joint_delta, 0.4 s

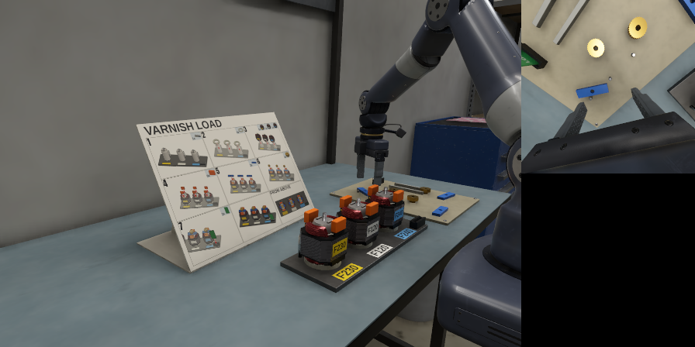R joints 29 48 74 0 59 -89, 515 -254 58, -1 0 -100, -87 50 1, 84. Torso joints 528. Base. Camera 8 691 331, 70 -67 -25, -70 -72 0

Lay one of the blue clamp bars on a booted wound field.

R510553419500528527500 B500500500
